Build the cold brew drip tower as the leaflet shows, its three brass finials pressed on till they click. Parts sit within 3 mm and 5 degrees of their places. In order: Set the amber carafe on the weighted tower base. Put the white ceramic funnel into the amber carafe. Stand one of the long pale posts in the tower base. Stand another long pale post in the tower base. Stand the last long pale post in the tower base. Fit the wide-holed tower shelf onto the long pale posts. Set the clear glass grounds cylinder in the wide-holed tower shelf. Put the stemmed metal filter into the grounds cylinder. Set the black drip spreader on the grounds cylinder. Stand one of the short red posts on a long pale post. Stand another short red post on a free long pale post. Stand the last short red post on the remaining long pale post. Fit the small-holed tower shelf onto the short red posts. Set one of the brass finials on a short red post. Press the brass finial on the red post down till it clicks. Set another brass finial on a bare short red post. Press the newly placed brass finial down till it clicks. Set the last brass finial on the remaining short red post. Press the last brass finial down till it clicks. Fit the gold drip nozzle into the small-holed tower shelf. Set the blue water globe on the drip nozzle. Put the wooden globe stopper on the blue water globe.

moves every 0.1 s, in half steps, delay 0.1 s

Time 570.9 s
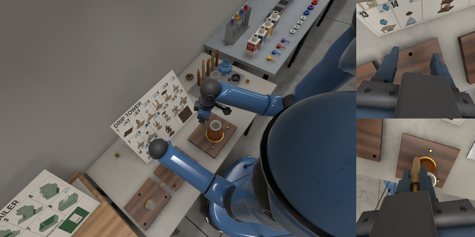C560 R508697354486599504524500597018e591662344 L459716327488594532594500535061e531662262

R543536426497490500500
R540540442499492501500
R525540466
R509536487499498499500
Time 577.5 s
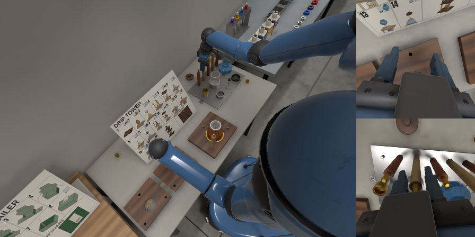C560 R514718458488599505541500591034e567638392 L459716328488594532594500535061e531662262

hold
R501500501500500500466
hold
hold
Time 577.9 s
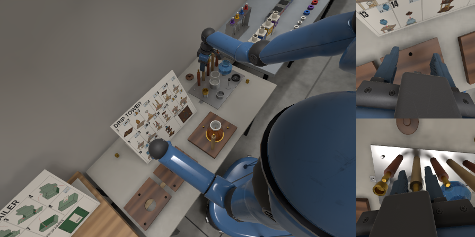C560 R514718458488599505541500591034e567638392 L459716327488594532594500535061e531662262

hold
R499498499
hold
R500496500
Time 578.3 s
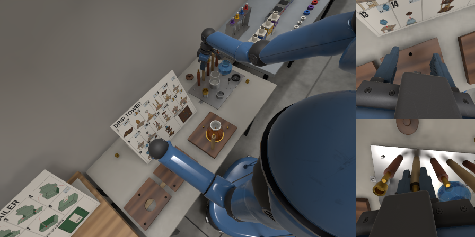C560 R514718458488599505541500591018e567638392 L459716328488594532594500535061e531662262

R500480500
R500462500
R500444500
R501430499
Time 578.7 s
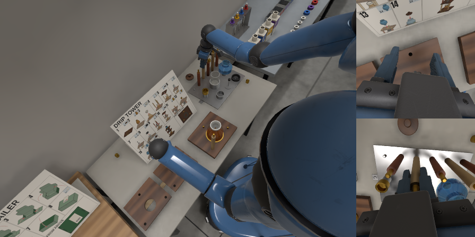C560 R514713458488599506541500591018e568639391 L459716328488594532594500535061e531662262

R501416493
R501408484
R498418460
R496434434
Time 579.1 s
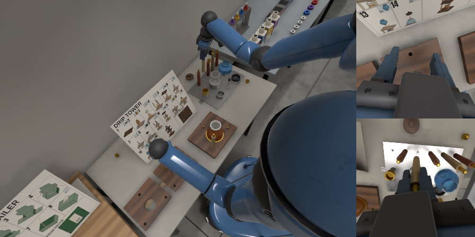C560 R514694455487599506541500591018e569642389 L459716328488594532594500535061e531662262

R494456411
R492474398
R492492393
R492502390
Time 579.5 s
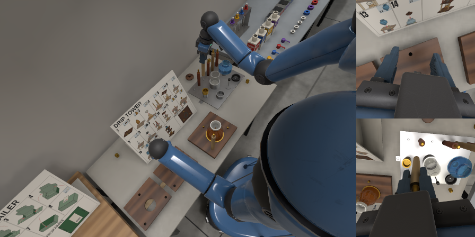C560 R513685433488599506541500591018e573651374 L459716327488594532594500535061e531662262

R494510391
R494514391
R492518393
R494522394
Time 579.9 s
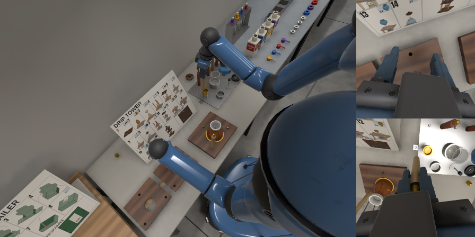C560 R511687412488599506541500591018e577656364 L459716328488594532594500535061e531662262

R495526395
R494530397
R492534398
R494540403
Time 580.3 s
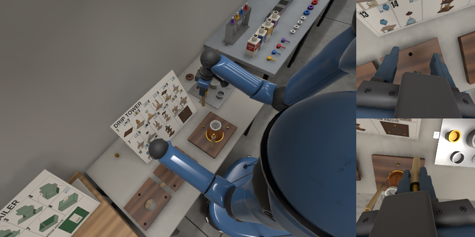C560 R510693389488599506541499591018e584660353 L459716327488594532594500535061e531662262

R494548411
R497554427
R498552455
R499542483
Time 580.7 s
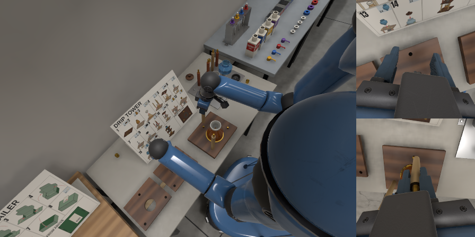C560 R509704371488599506541500591018e591662346 L459716327488594532594500535061e531662262

R500522497
R500506500
R500500500
hold
R501500499
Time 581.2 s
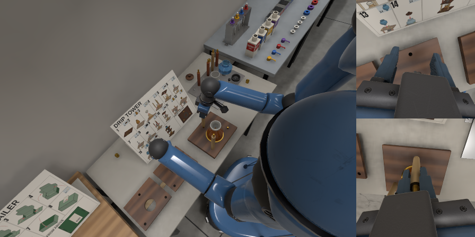C560 R509709370488599505541500591018e592662346 L459716328488594532594500535061e531662262

R501508499
R501516499
R501518499
R500518500
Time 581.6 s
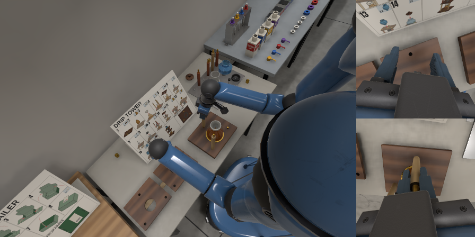C560 R509711369488599505541500591018e593662345 L459716327488594532594500535061e531662262

R500516500
R500514500
R500508500
R500502500
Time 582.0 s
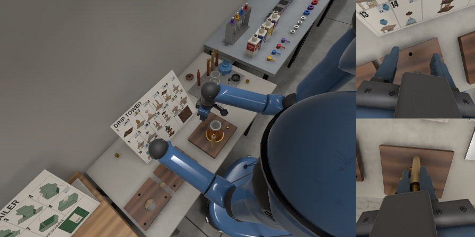C560 R509715369488599505541500591018e593662345 L459716327488594532594500535061e531662262

hold
hold
R500498500500500500513
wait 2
R500500500
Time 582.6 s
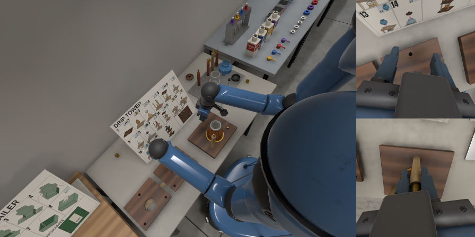C560 R509715369488599505541500591029e593662345 L459716327488594532594500535061e531662262

hold
hold
hold
hold
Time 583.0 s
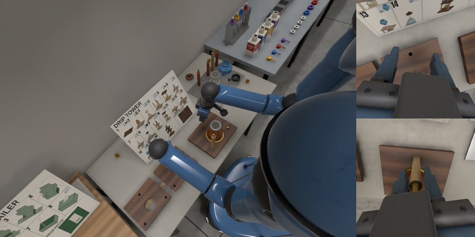C560 R509715369488599505541500591031e593662345 L459716327488594532594500535061e531662262

hold
hold
hold
R500480500500500500503
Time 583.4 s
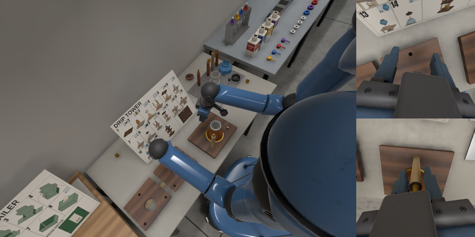C560 R509715369488599505541500591031e593662345 L459716327488594532594500535061e531662262

R500458500
R500444500
R501438499
R500436500
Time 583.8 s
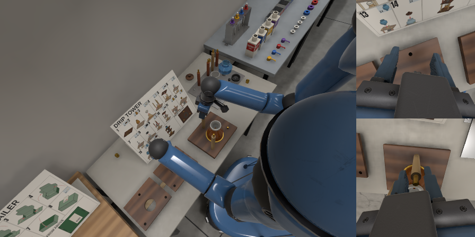C560 R509705369487599505541500591034e592662346 L459716327488594532594500535061e531662262

R502438504
R505444527500504500500
R509452552501506501500
R515466576501508501500
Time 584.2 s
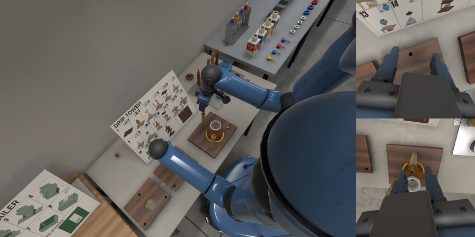C560 R510692373487599506543500590034e589661347 L459716327488594532594500535061e531662262

R517476594501512501500
R519482601502514504500
R520488602502514504500
R519492604503514503500
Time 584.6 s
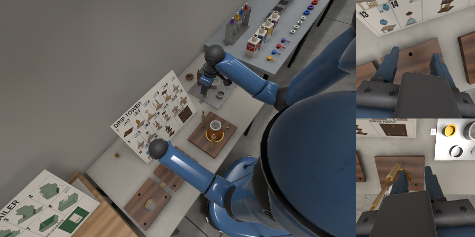C560 R514687394485599508550501586034e586660352 L459716328488594532594500535061e531662262

R519496604503514503500
R520498602503516503500
R520498602504518504500
R519500604506516503500
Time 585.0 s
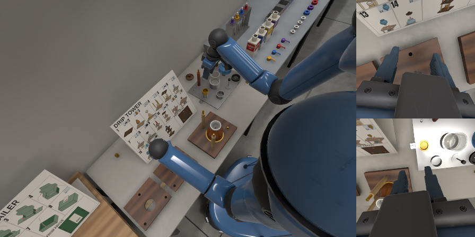C560 R518686417484598511560501580034e583658360 L459716327488594532594500535061e531662262

R520502602504516501500
R520504602503516503500
R519506604504516504500
R519508604504516504500
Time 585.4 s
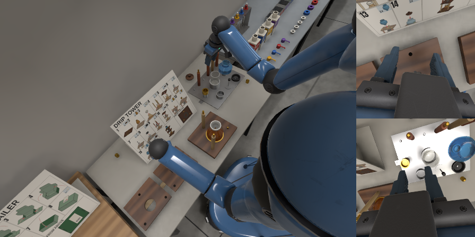C560 R522687440484598515569501572034e580655370 L459716327488594532594500535061e531662262

R519510601504516504500
R519512601506514503500
R520518600504512501500
R518526593503512503500
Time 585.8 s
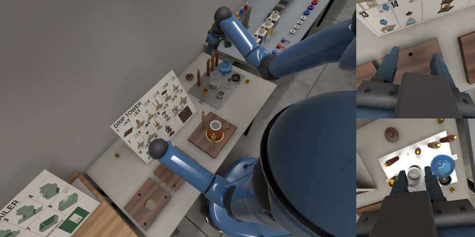C560 R528690465484597520578500563034e578647386 L459716327488594532594500535061e531662262

R515536581503510503500
R509544552503506500500
R503550524
R499554507503502500500
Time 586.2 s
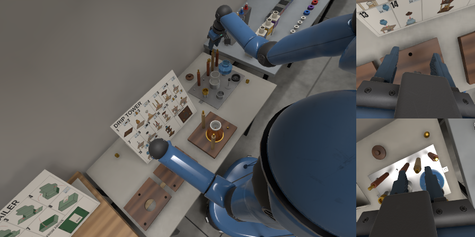C560 R530699478484596521581500559034e577642394 L459716328488594532594500535061e531662262

R500556500
R500556497
R499554499
R499548499
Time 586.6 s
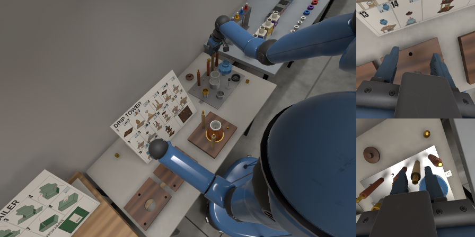C560 R530713478484596522581500558034e576640396 L459716327488594532594500535061e531662262

R500538500
R501520499
R500504500
hold
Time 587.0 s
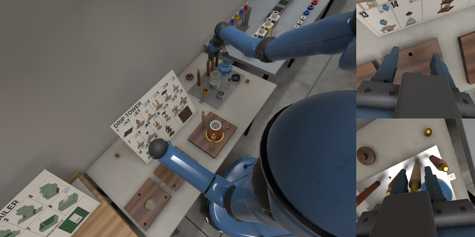C560 R530718478484596522581500558034e575639397 L459716328488594532594500535061e531662262

hold
R501500499500500500466
hold
hold
R500498500
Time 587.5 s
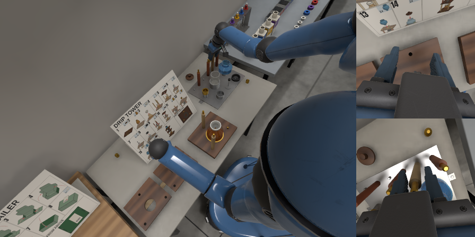C560 R530718478484596523581500558034e575639397 L459716327488594532594500535061e531662262

hold
hold
R500496500
R500482500
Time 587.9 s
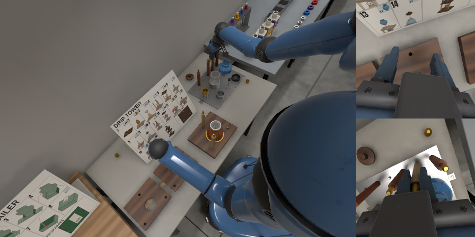C560 R530718478484596523581500558018e575639397 L459716327488594532594500535061e531662262

R500464500
R500446500
R501434499
R501430496
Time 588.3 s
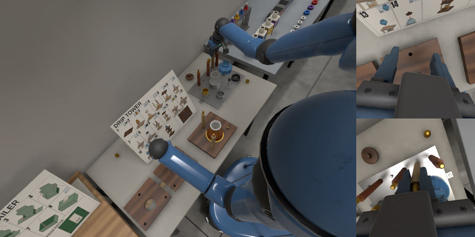C560 R530711478484596523581500558018e576641395 L459716328488594532594500535061e531662262

R506438487
R521450462
R534462433
R540474412
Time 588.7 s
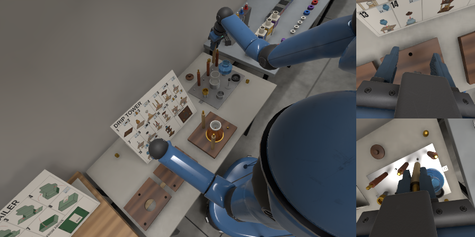C560 R532697474484596523581500558018e579645390 L459716328488594532594500535061e531662262

R539482403
R536490398
R532496397
R526500397
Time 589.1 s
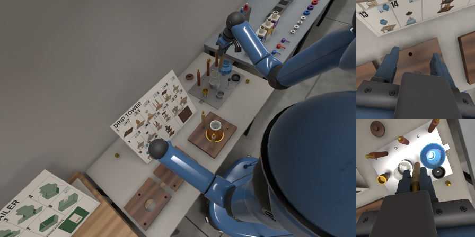C560 R541692454484596523581500558018e587656372 L459716327488594532594500535061e531662262

R522502396
R519504393
R515504392
R509506392
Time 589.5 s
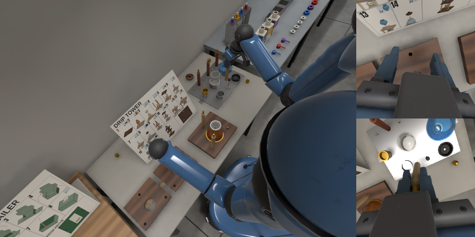C560 R546692430484596523581500558018e596662354 L459716328488594532594500535061e531662262

R506508392
R502510394
R498512395
R495514395
